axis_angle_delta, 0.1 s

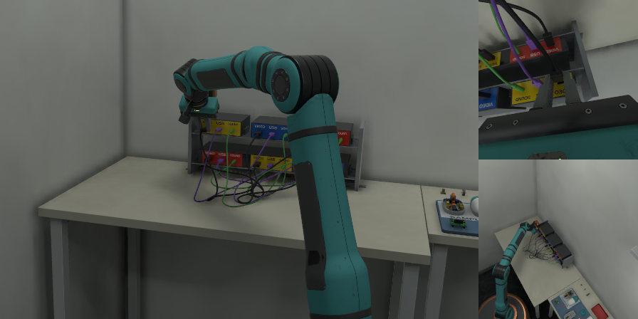R 769 503 170, 64 -1 -77, 1 100 0, 19. Camera -1082 0 565, 95 20 -25, 21 -98 4

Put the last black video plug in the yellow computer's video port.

position: 0.6 0.0 0.0; rotation: 0.40 0.82 0.42 1.2; gripper: 0.0
